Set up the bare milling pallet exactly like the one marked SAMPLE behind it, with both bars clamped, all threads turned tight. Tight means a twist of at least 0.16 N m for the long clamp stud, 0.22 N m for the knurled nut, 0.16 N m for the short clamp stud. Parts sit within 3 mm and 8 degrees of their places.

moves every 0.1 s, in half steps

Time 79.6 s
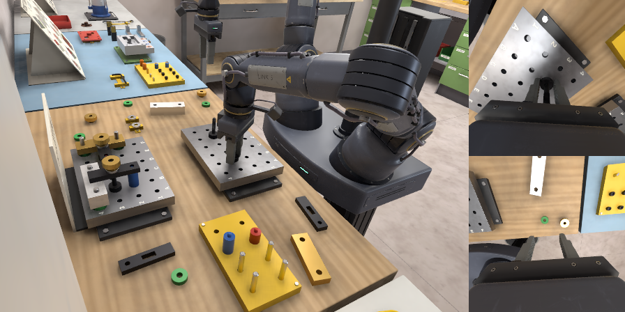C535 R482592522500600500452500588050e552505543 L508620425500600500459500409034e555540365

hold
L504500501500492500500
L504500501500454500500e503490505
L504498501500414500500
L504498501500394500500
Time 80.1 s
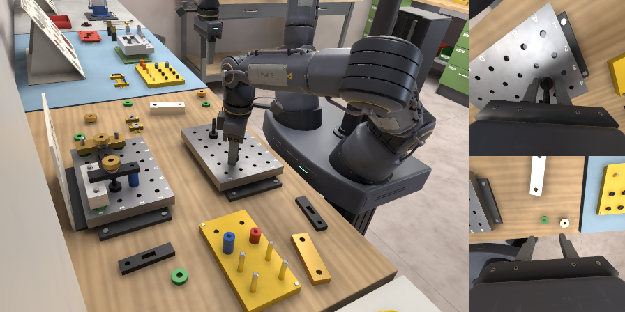C535 R482592522500600500452500588050e552505543 L508620425500600500499500400033e555538367

L504498501500388500500e507470520
L502500500500390502500
L500498498500388502500
L502498499500388500500
L502498500500388500500e505474522
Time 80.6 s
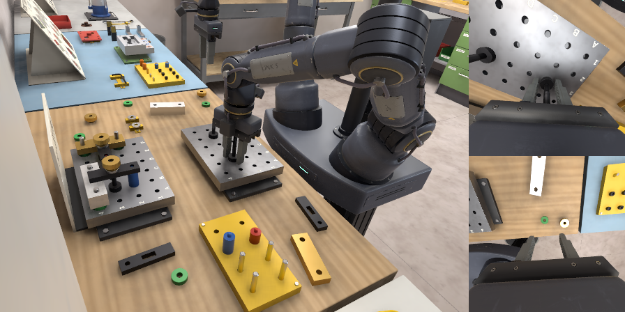C535 R482592522500600500452500588050e552505543 L509620425500600500584500445033e558529373

L502498500500390500500
L502498500500388500500
L502500500500390500500
L502498500500388500500
L502498499500388500500
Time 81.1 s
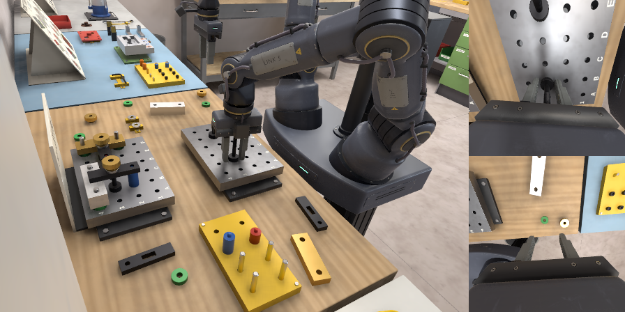C535 R482592522500600500452500588050e552505543 L508620425500600500591500541033e559522380

L502498499500388500500
L504500499500388500500e506482524
L502498500500390502500
L502498500500390500500
L502498500500388500500
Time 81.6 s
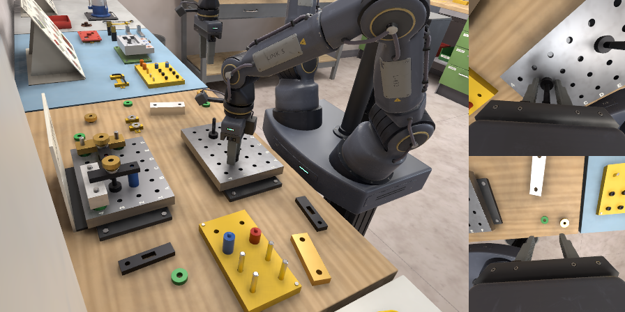C535 R482592522500600500452500588050e552505543 L508620425500600500514500599033e561517387

L502498499500388500500
L502498500500390502500
L502498500500390502500
L504500501500390500500e504488526
L504500499500390500500
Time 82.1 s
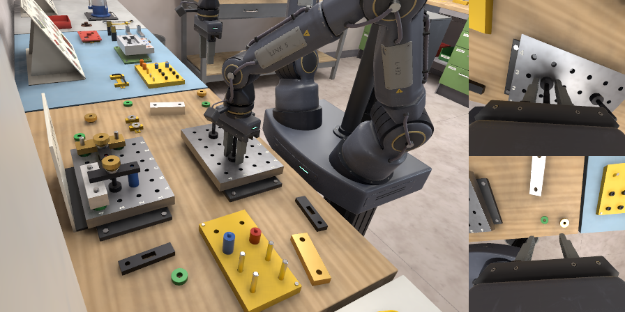C535 R482592522500600500452500588050e552505543 L509620425500600500424500565033e562512396

L502500499500390500500
L502498500500390502500
L502498499500390502500
L502498499500388500500
L502498499500398500500
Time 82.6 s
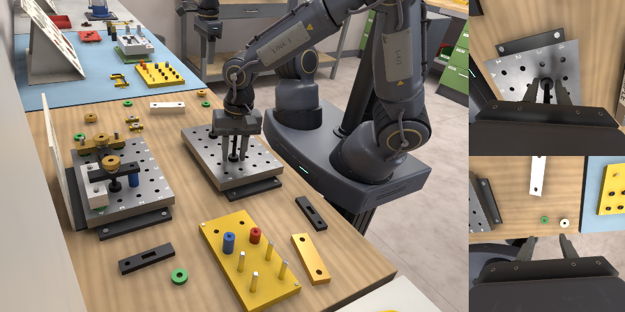C535 R482592522500600500452500588050e552505543 L509620425500600500402500481033e563509405

L502498500500432500500
hold
hold
L502500499500502502467
hold
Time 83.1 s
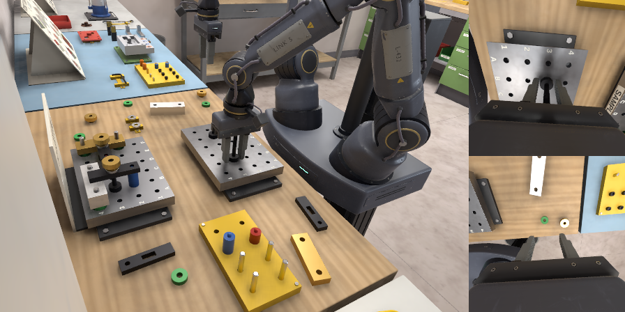C535 R482592522500600500452500588050e552505543 L508620425500600500412500453033e563508408

L502498500500500500500
hold
L502498500
hold
L502498500500508500500
L502498500500544500500e497504477
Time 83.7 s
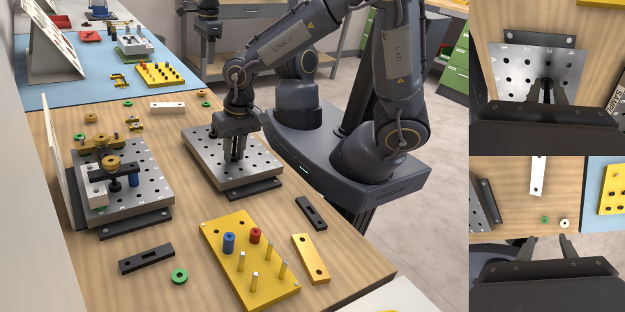C535 R482592522500600500452500588050e552505543 L509620425500600500411500455025e563509408

L502498500500584500500
L502498500500608500500
L502498500500610500500
L502498500500610500500
L502498500500610498500
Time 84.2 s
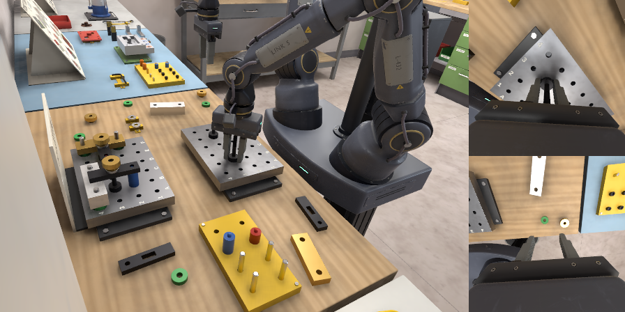C535 R482592522500600500452500588050e552505543 L509620425500600500408500540025e563511399

L502498500500612498500
L502498500500610500500
L502498500500610500500
L502498499500612500500e493520463
L502498499500610500500
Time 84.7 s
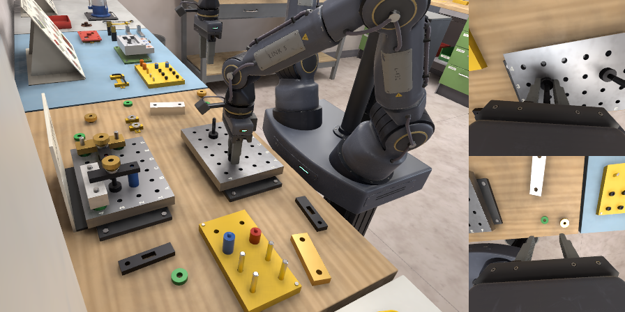C535 R482592522500600500452500588050e552505543 L509620425500600500485500599025e561515391

L502498499500610500500
L502498500500612500500
L502498500500610500500
L502498499500612500500e492526467
L502498499498610500500
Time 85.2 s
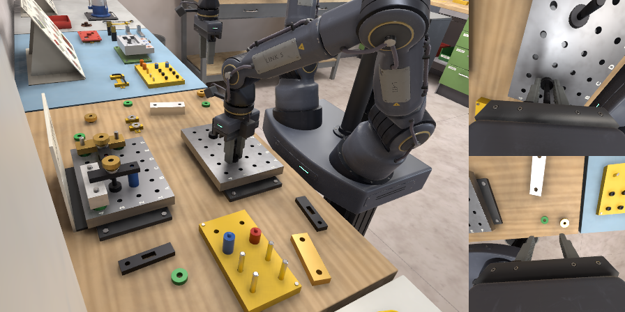C535 R482592522500600500452500588050e552505543 L509621425500600500576500565025e560520382

L502498499498610500500
L502498499500612500500
L502498499500610500500
L502498499500612500500e491532471
L502498499500610500500
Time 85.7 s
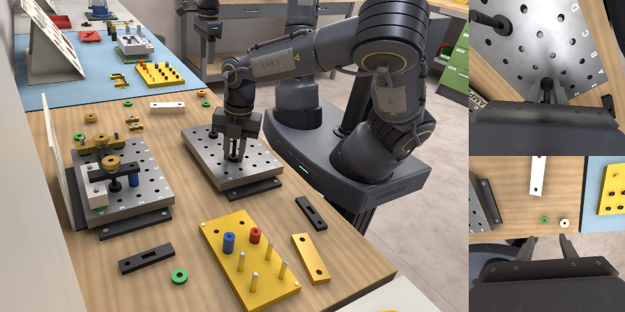C535 R482592522500600500452500588050e552505543 L509621425500600500596500473025e558527375

L502498499500612500500
L502498499500610500500
L502498499500612500500
L502498499500610500500e489536477
L502498499500610500500
